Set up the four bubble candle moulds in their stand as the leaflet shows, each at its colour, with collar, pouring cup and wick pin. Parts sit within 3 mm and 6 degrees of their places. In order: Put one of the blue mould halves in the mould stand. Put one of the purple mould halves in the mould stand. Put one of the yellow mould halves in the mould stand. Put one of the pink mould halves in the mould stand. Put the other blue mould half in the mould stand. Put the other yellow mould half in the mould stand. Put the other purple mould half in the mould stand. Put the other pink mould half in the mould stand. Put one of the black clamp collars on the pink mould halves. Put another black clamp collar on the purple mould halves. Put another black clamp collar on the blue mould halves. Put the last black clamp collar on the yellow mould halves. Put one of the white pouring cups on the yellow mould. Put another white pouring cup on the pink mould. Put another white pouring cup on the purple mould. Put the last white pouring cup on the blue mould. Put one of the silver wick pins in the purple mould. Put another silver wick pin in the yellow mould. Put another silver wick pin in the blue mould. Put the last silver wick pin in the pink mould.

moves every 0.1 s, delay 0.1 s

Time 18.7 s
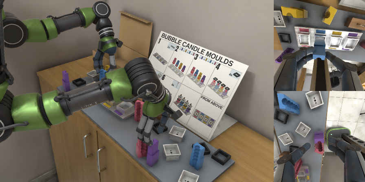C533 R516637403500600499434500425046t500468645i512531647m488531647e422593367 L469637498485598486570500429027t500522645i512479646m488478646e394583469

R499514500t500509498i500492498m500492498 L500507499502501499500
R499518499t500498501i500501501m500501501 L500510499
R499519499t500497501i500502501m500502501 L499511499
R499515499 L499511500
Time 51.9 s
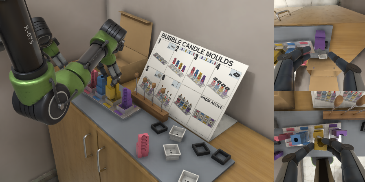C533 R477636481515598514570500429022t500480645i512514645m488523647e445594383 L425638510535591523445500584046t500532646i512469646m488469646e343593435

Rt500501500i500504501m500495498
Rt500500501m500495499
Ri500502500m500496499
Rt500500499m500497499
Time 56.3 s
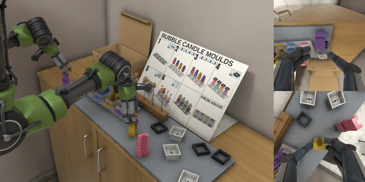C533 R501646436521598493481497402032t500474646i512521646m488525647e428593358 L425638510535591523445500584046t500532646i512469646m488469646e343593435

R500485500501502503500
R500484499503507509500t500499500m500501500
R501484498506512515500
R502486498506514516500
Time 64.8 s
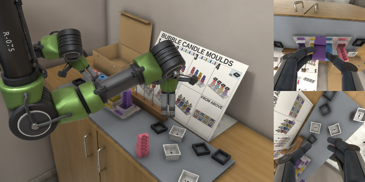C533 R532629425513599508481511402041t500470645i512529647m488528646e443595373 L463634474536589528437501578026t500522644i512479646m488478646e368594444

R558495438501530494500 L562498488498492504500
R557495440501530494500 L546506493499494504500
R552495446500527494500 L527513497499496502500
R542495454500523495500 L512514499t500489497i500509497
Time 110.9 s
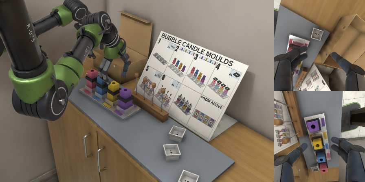C533 R484631475500600501420500440062t500459645i512539646m488539647e444594385 L458629533513599509546486588063t500540645i512461647m488461647e376591459

R542522437499535500500
R550525440499536500500
R557526445499536499500
R563527451499535499500
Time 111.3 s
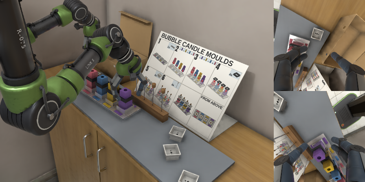C533 R498638454499600501403499476063t500459645i512539646m488539647e442595375 L458629533513599509546486588063t500540645i512461647m488461647e376591459

R567526458499535499500
R571525465499534499500
R573524470499532499500
R568520477499528499500
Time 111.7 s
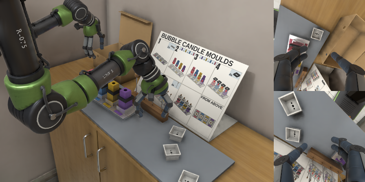C533 R520647440499600500401499516063t500459645i512539646m488539647e445594377 L458629533513599509546486588063t500540645i512461647m488461647e376591459

R558516484499523499500
R541510490500515499500
R524506495500509499500
R511502497
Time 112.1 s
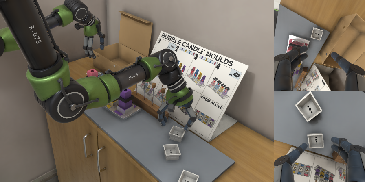C533 R539652434499600500408499540063t500459645i512539646m488539647e456592385 L458629533513599509546486588063t500540645i512461647m488461647e376591459

R503500499
hold
hold
hold
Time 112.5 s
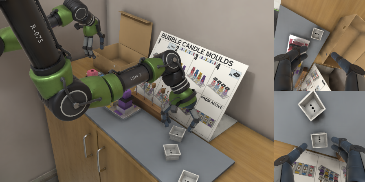C533 R540653434500600500409500542063t500459645i512539646m488539647e458592386 L458629533513599509546486588063t500540645i512461647m488461647e376591459

R499501500
R499504500500500499500t500505500i500497500m500497500
R499510500t500502500i500498500m500498500
R499516500t500506500i500495500m500495500
R499520500t500499500i500499500m500499500
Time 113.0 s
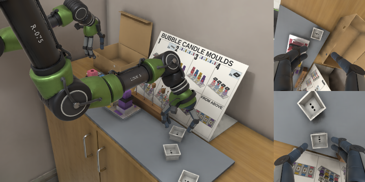C533 R541654434500600500409500542059t500462645i512538646m488538647e458592386 L458629533513599509546486588063t500540645i512461647m488461647e376591459

R499520500t500499500
R499516499i500502500m500502500
R498511499
Ri500501500m500501500
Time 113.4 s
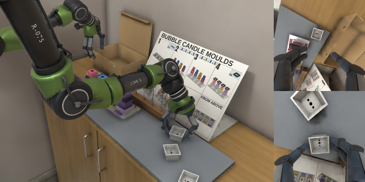C533 R541661434500600500409500542057t500462645i512536646m488536647e458592387 L458629533513599509546486588063t500540645i512461647m488461647e376591459

hold
hold
hold
Rt500504500i500496500m500496500 L499499500500497500500
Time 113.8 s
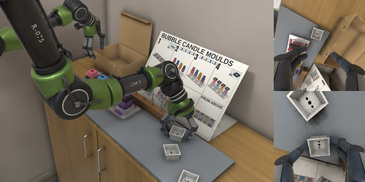C533 R540662434500600500409500542059t500462645i512537646m488537647e458592387 L458629533513599509546486588063t500540645i512461647m488461647e376591459

Rt500512500i500488500m500488500 L499499500500493500500
Rt500507499i500495499m500494499 L499502500500483500500
Rt500502500i500498500m500498500 L498505500499472500500
Rt500502500i500499500m500499500 L498509500499458500500
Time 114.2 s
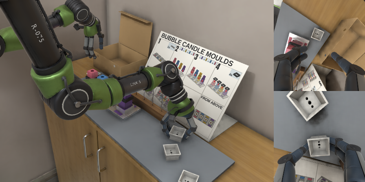C533 R540662434500600500409500542043t500470645i512530646m488530646e458592387 L458629533511599510535486593063t500540645i512461647m488461647e377591459

Rt500512498i500491499m500491499 L498510500499447499500
Rt500503500i500497500m500497500 L497511501500441498500
Rt500501500 L497510502500438495500
Rt500508498i500494499m500493499 L496510502500438491500
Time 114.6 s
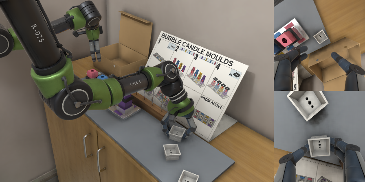C533 R540662434500600500409500542039t500472645i512528646m488528647e458592387 L457633533506599514477488596063t500540645i512461647m488461647e384589462

Rt500516495i500488497m500488497 L496510502500439487500
R498494499500501500500t500519494i500486497m500486496 L495510501500440482500
R497487500500502500500i500486496m500485496 L494510502499442478500
R491478501500508500500t500515496i500486497m500486497 L493511501498443474500
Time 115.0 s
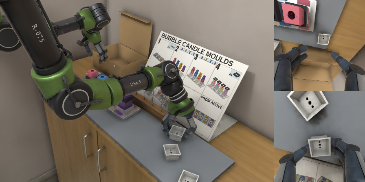C533 R540662434500600500410500543036t500474644i512528646m488527646e458592387 L457637534511598518418498557063t500540645i512461647m488461647e392585466

R482473503500517500500t500514496i500487497m500487497 L493510501497444471500
R468473506502530498500t500513496i500488497m500488497 L494510501496444470500
R457476509505542497500i500489497 L494510501494444470500
R447478512512549495500t500512497i500490498m500489497 L495510501490443472500
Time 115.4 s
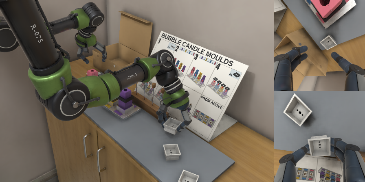C533 R534653436502600501421501562036t500474644i512527646m488527646e456592387 L455641535528592528405531495063t500540645i512461647m488461647e388586467

R443478515519552494500t500511497 L495509501487443475500
R444479516526552494500 L496509501482443480500
R449480516532550496500m500490497 L496509502478443485500
R455483516535550500500 L497509502475443491500
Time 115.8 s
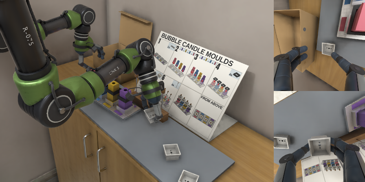C533 R516646442516597520469486594036t500474645i512528646m488527646e448594382 L454644535532588534441547434063t500540645i512461647m488461647e383587468

R461484516536550504500m500490498 L498509503472444496500
R467486517534551510500 L498509503470444501500
R471486517532552516500 L498509503470444504500
R474487517528553522500 L498509503473444506500
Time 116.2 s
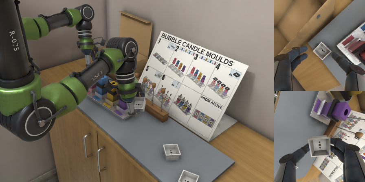C533 R504641449532584543524449582036t500474645i512528646m488527647e439595371 L453648536516597520500521402063t500540645i512461647m488460647e386583477

R475487518524554526500 L497509502478445507500
R477486519519554531500 L497508501485449506500
R477486521514553534500 L497507500492456504500
R478484525508551537500 L498505499497469502500
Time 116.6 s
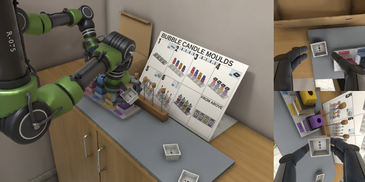C533 R496636455536582544578447534036t500474645i512528646m488527647e437595368 L452651537501600501558500418063t500540645i512461647m488460647e389579484

R478483529501548538500 L498503499499481500500
R477481536492545538500t500510498i500490498 L499501499500491500500
R476480541485543536500
R476483547481542529500
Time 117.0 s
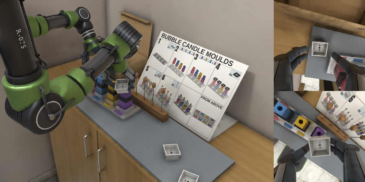C533 R488631465519594527597485482036t500474645i512527646m488527647e443594376 L452652537500600499575500434063t500540645i512461647m488460647e387581482

R478490548480542522500
R481504541484538514500t500510498i500492498m500492498 L499499499
R486516531491532508500t500509498i500493498
R491520517496521503500
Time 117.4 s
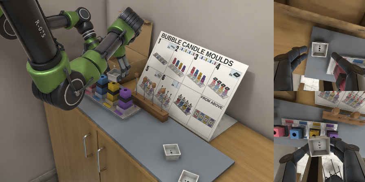C533 R482630481501600502580500440037t500473645i512527646m488527647e453591394 L452653537500600500575500434063t500540645i512461647m488460647e386581482

R496517508499512501500m500493498
R499510502t500508498
hold
R500502499501500499500t500509498
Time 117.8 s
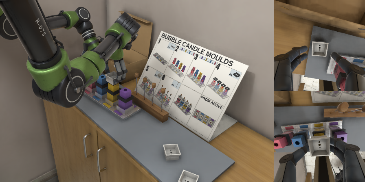C533 R480635484499600499570500429037t500473645i512527646m488527646e453591396 L452652537500600500575500434063t500540645i512461647m488460647e386581482

hold
hold
hold
L499501498t500498500i500502500m500502500
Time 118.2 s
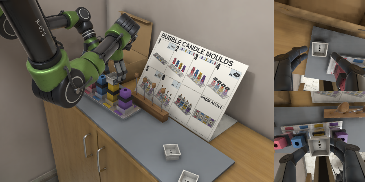C533 R480635484500600500570500429037t500473645i512527646m488527646e453591395 L452653537500600500575500434063t500540645i512461647m488460647e386581482

R499501499500499500500 L500504498t500493499i500505499m500505499
R499504499 L500510499t500497500i500502500m500502500
R499507499 L500516499t500500501
R499509499 L500520499t500502501
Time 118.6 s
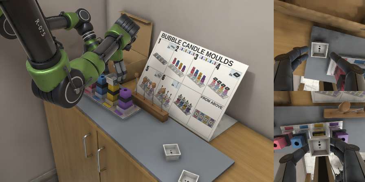C533 R480636484500600500571500430037t500473645i512527646m488527646e453591396 L452655537500600500575500434056t500536645i512463646m488463646e387581482

R499509499 L499521499501500499500
R500507499 L499516499
R500504498 L499510499
L500505499
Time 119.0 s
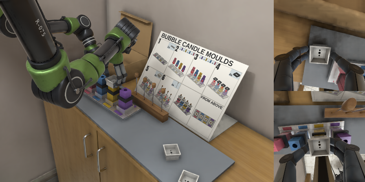C533 R480639484500600500571500430037t500473645i512527646m488527646e452591395 L452661537500600500575500434058t500538646i512463646m488463647e388580483

hold
hold
L499499499
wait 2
Rt500505499i500496499m500496499 Lt500491500i500508500m500508500
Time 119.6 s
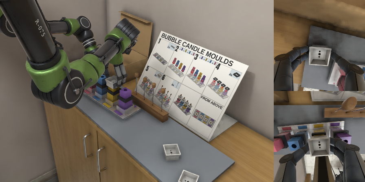C533 R480639484500600500571500430037t500473645i512527646m488527646e452591395 L452662537500600500575500434058t500538646i512463646m488463647e388580484

R499499499t500501500i500499500m500499500 Lt500497500i500502500m500502500
Rt500498500i500501500m500501500 Lt500487498i500510499m500510499
Rt500497500i500503500m500503500 Lt500495500i500505500m500505500
R500499499t500496500i500504500m500504500 Lt500495500m500505500
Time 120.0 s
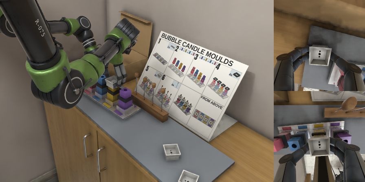C533 R480639484500600500571500430040t500471645i512528646m488528647e452591395 L452662537500600500575500434044t500530645i512469646m488469646e388580484

R500498499t500491500i500508500m500508500 Li500504500m500504500
R500494499t500489500i500510500m500510500 Lt500491498i500507499m500507499
R500488499i500508500 Lt500482494i500513497m500513497
R502477498500499499500 Lt500479492i500514496m500515496
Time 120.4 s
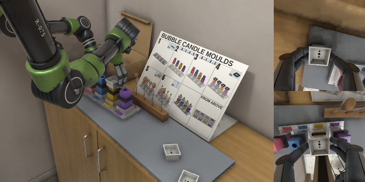C533 R480638484500600500571500430057t500462645i512536646m488536647e452591395 L452662537500600500575500434038t500527645i512472646m488472647e388580484

R505468494499498497500 Lt500484494i500512496m500513496
R516470486498494492500 L500495498t500486496i500513497
R528479476497490487500 L500489497t500488497i500512497m500513497
R542490464496484480500 L500474492m500512497
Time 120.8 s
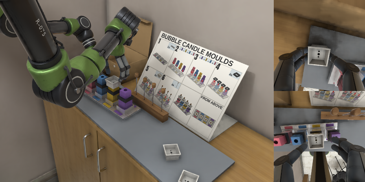C533 R484629482506600499574495433063t500459645i512539646m488539647e453591396 L452662537500600500575500434036t500525644i512472646m488472646e388580484

R553496455495480475500 L502457484500501500500
R559498449496478472500 L504441470500502501500i500511498
R562498446498477471500 L505434457499503501500t500488497m500511498
R563499445500477470500 L506439447499503501500
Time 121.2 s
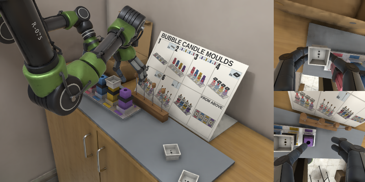C533 R502628467533594499582470451063t500459645i512539646m488539647e452592390 L453647531500600501574500433036t500525645i512472646m488472646e385584478

R562499446502477470500 L506451443499503501500t500489497
R556500452503479473500 L506472449499503501500i500510498m500510498
R547500459503483477500 L505491459t500490498i500509498m500509498
R532500472502488484500 L503504475499502500500
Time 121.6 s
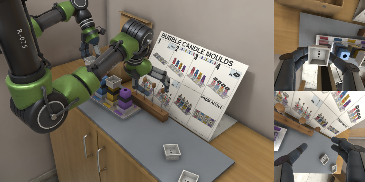C533 R522627449560579513578445471063t500459645i512539646m488540647e445594377 L455633514499600500571501430036t500526645i512472647m488472647e381588468

R519500483501493490500 L501509487t500491498i500508498
R508499493501497495500 L500507495m500508498
R503499497 Lt500491498
Lt500492498i500507498m500507498
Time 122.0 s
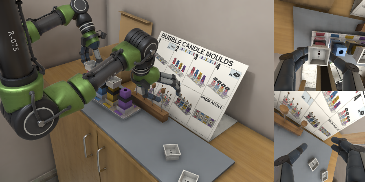C533 R529627444567571519574437477063t500459645i512539646m488540647e441595373 L456635509499600500571500429037t500526645i512472647m488472647e379589464

hold
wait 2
L499500500501499501500
L500502500502498501500t500490497i500508498m500508498
L500505500
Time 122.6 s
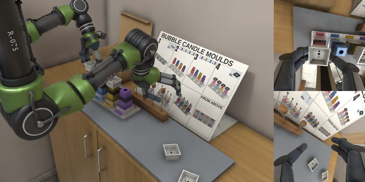C533 R529627443568571519574436477063t500459645i512539646m488540647e441595372 L455635509499600500571500429037t500526645i512472646m488472646e379590464

L500507499
L499509499
L499509499m500509498
L499507499t500490498i500509498
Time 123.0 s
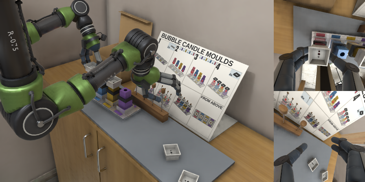C533 R529627443568571519574437477063t500459645i512539646m488540647e441595372 L456637509499600501572502430036t500526645i512472646m488472646e379590464

L499505499
hold
hold
hold
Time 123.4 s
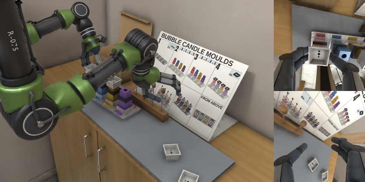C533 R529627443568571519574437477063t500459645i512539646m488540647e441595372 L456640509499600501572502430037t500526645i512472646m488472646e379590463

hold
Lt500491498i500508498m500508498
hold
Lt500492498
Li500507499
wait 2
R499500498500497501500 Lt500496499i500504499m500504499
R500502495499493502500 L498499499t500501500i500501500m500501500
R502507488498483505500 Lt500502500i500499500m500498500
R503513480496472507500 Lt500502500i500497500m500497500
